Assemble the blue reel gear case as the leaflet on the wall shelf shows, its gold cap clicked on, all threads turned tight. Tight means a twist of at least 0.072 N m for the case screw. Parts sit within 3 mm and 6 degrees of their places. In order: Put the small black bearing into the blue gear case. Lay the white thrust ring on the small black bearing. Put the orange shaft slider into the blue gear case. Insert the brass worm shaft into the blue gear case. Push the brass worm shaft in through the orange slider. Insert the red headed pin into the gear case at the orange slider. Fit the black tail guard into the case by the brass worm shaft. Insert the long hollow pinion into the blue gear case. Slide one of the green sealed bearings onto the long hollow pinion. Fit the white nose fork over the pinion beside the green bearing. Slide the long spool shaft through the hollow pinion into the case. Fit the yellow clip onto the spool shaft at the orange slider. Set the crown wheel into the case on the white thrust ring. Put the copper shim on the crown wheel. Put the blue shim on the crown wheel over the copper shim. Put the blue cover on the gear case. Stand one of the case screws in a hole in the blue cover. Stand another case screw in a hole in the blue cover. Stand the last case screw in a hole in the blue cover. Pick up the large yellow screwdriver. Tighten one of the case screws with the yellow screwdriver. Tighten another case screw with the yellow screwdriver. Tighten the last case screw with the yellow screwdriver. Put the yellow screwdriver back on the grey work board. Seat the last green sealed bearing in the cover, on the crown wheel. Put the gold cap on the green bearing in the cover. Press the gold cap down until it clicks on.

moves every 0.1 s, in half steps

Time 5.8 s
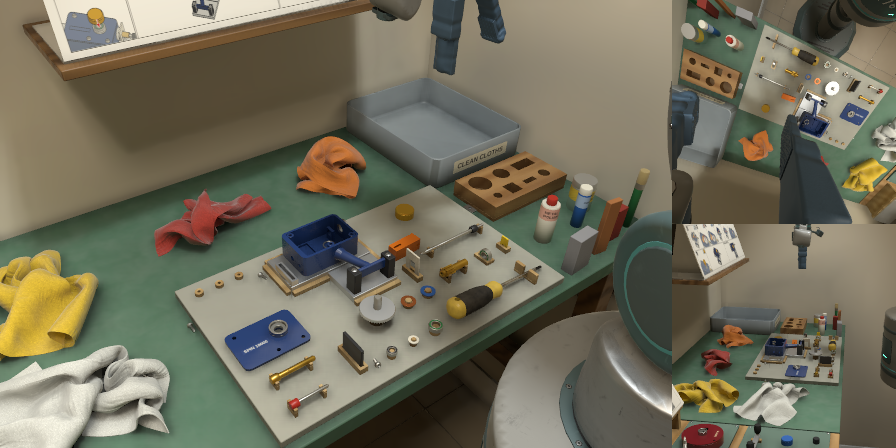C537 R537588452500600499425500434090e560482369

R500498497
B495501500
B484502500
B475503500
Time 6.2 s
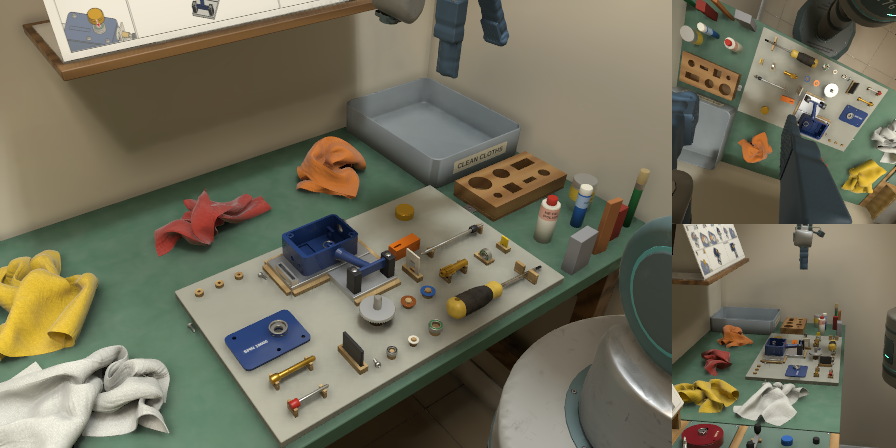C537 R538588449500600499425500434090e561482367

B475503500
B485502500
hold
hold
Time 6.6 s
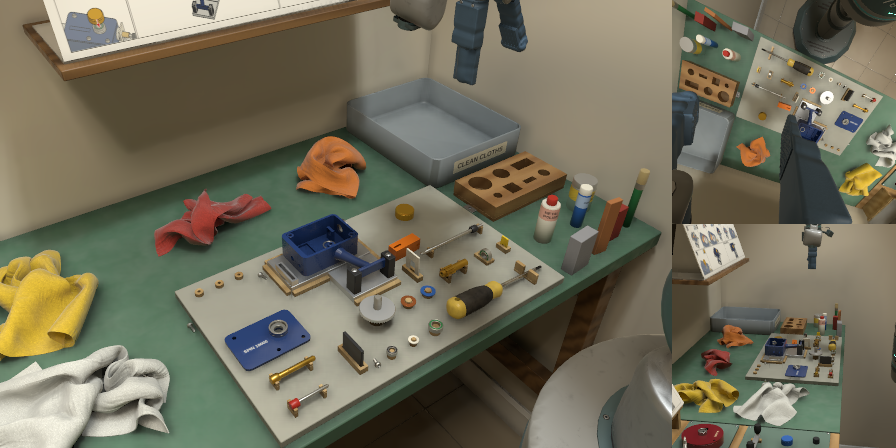C537 R542588443500600500425500434090e565483361

hold
hold
hold
hold
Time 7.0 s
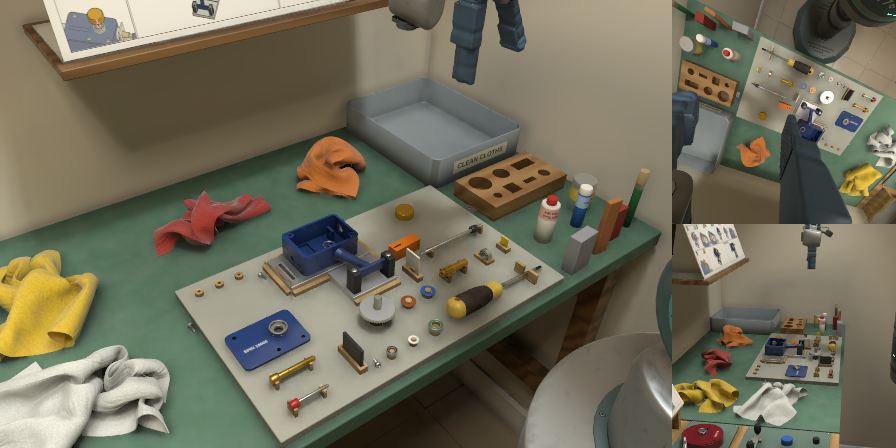C537 R542588444500600499425500434090e565482361

hold
R490482499505500504500
R477462502512502508500
R458432503522502517500
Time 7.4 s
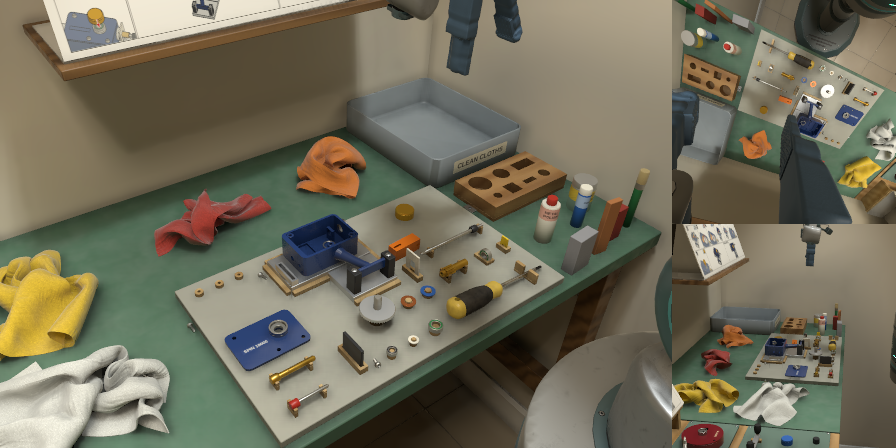C537 R539583445496600505424500435090e565481359

R440408509530504523500
R431392512535504527500
R429388513536504528500
R426386514538504529500
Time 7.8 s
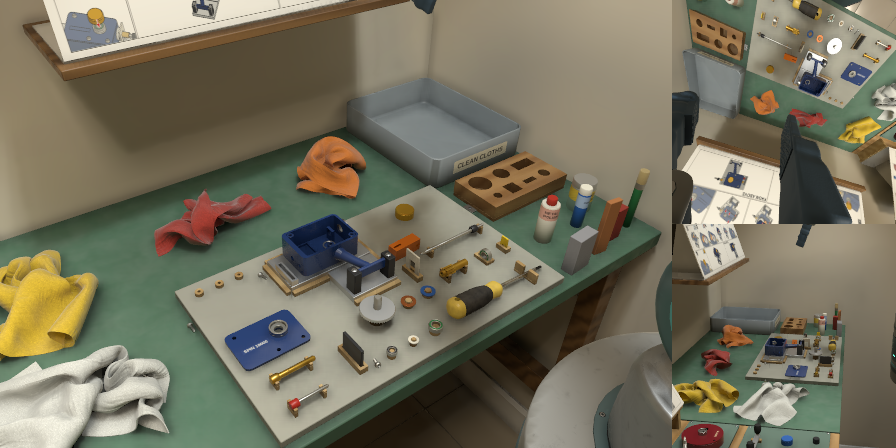C537 R524561448478593530422502437090e568477344

R427384513537504531500
R427384513537504530500
R429382512538504530500
R429382513538504530500
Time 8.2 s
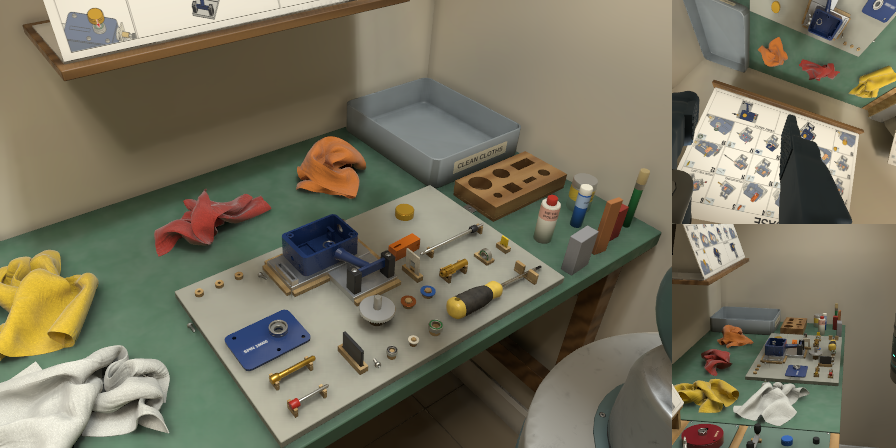C537 R511540451464578551420502440090e572475332

R429382511538504529500
R432386511537504528500
R437392511534504528500
R452418507526502522500
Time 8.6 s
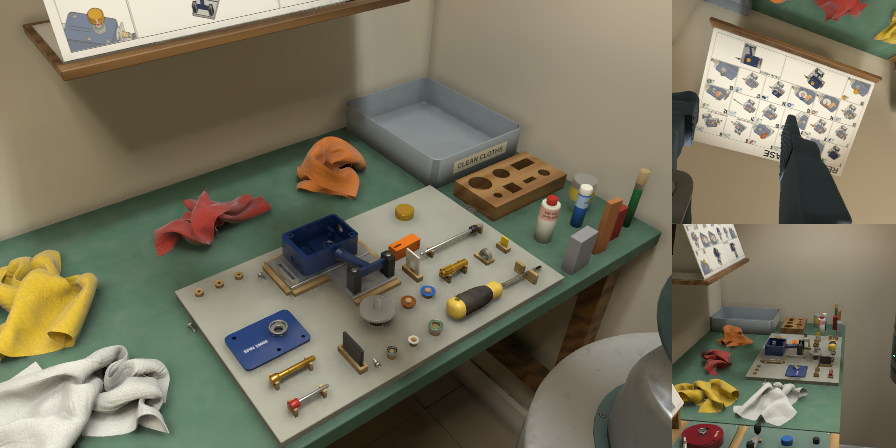C537 R495515454452552571418500443090e574474326

R470446504517502514500
R486472500510500507500
hold
hold
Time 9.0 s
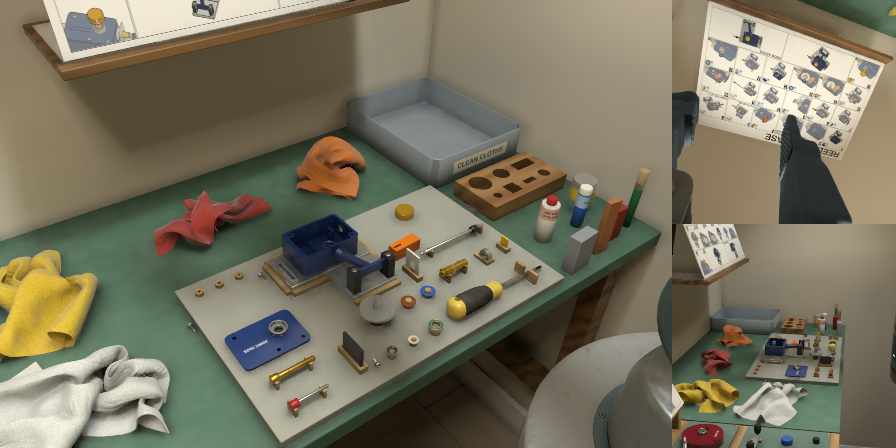C537 R492510454450546574417500444090e574474326

hold
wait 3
R503496495
hold
hold
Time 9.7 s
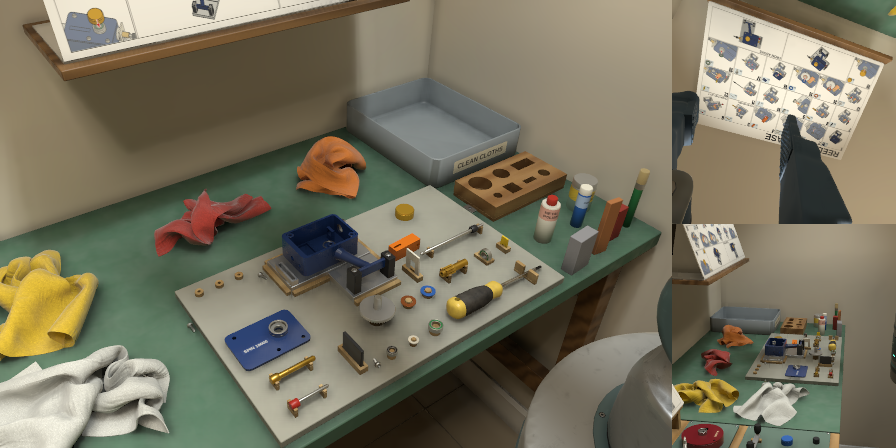C537 R492510454450546573417500444090e574474325

hold
hold
R504512491496496495500
R506532480491492489500
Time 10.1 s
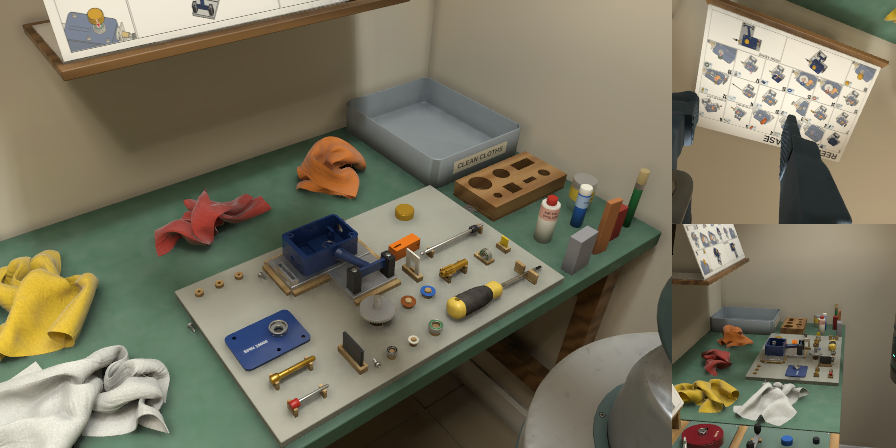C537 R493512453450548572419501442090e574474325

R512560467485486479500
R515586454479480469500
R518600446473476464500
R519606442472474463500
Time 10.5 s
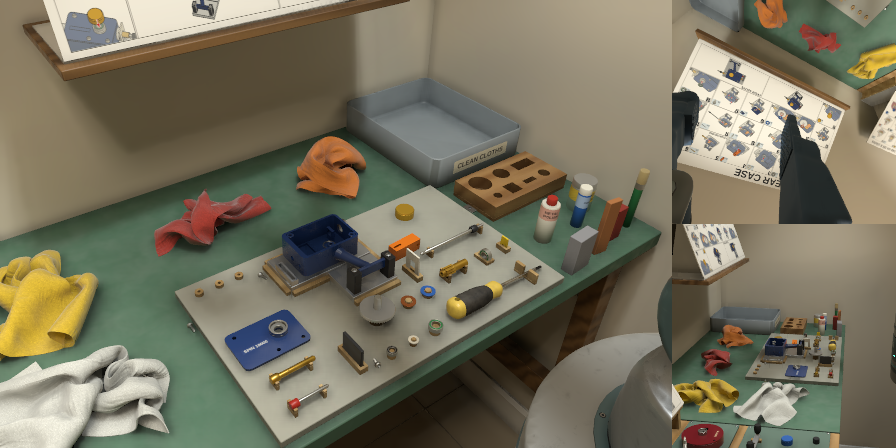C537 R496530444453569555429508430090e574474326

R520608440471474461500
R522608440472474461500
R522608441472474461500
R523606443471474462500
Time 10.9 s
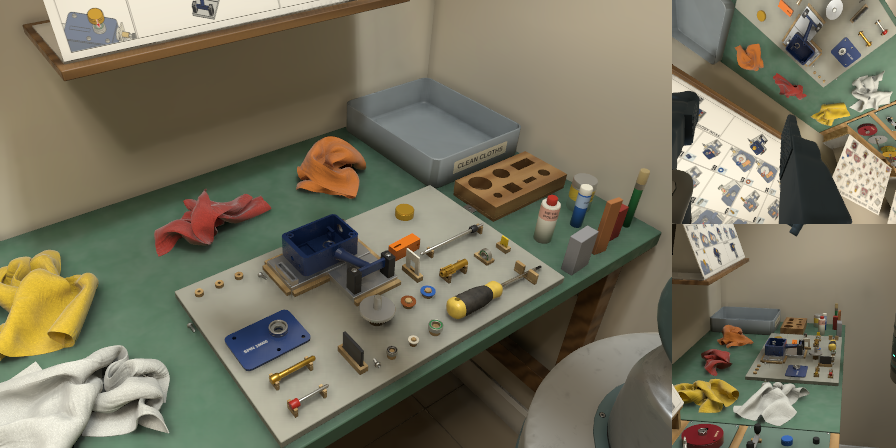C537 R500553432467589532446510416090e571475331

R523604443470474460500
R522604443471474461500
R522600443471474463500
R522592445474476465500
